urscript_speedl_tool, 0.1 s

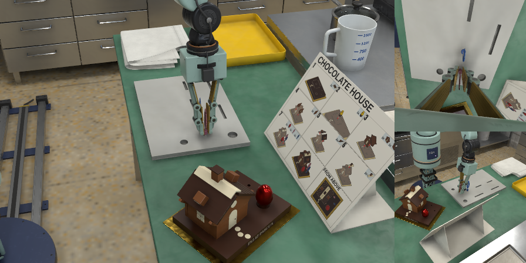R 22 861 1162, 3 99 -14, 97 0 25, 13. Camera 909, 0 61 80, 100 0 0

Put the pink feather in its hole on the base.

speedl(in_tool([-0.132, 0.004, -0.047, 0.04, 0.08, 0.52]), a=5)
rq_move(242)
